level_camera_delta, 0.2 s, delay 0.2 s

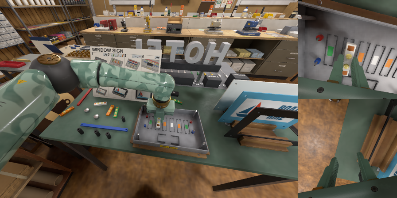R 500 304 94, 0 100 0, -36 0 93, 40. L 49 408 277, 0 100 0, 99 0 -15, 17. Base. Head 0 44. Camera 447, 0 70 72, 100 0 0

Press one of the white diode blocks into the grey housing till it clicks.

R500500500 L496514502501499500483 B500500500
